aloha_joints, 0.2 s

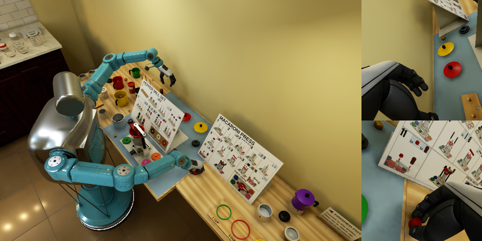R joints 98 14 -106 51 77 -45 37, 715 -116 19, 0 -1 -100, 98 18 -1, 14, tips 15 31 124, 24 59 126, 6 61 125. L joints 124 76 -102 83 103 -67 -13, 540 469 200, -1 0 -100, -94 34 1, 43, tips 15 -18 124, 24 -76 126, 6 -76 125. Torso joints 257. Base. Camera 634 -768 1199, 0 67 -75, 100 0 0
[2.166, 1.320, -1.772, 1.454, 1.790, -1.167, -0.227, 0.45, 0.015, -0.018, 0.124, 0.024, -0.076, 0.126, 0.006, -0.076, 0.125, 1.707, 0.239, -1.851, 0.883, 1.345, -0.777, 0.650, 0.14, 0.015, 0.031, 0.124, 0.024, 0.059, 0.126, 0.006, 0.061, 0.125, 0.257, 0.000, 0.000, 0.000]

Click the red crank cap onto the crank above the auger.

[2.167, 1.320, -1.772, 1.455, 1.790, -1.167, -0.226, 0.46, 0.015, -0.017, 0.124, 0.024, -0.076, 0.126, 0.006, -0.077, 0.126, 1.743, 0.254, -1.835, 0.918, 1.351, -0.816, 0.653, 0.00, 0.016, 0.040, 0.122, 0.023, 0.054, 0.125, 0.006, 0.058, 0.124, 0.257, 0.000, 0.000, 0.000]
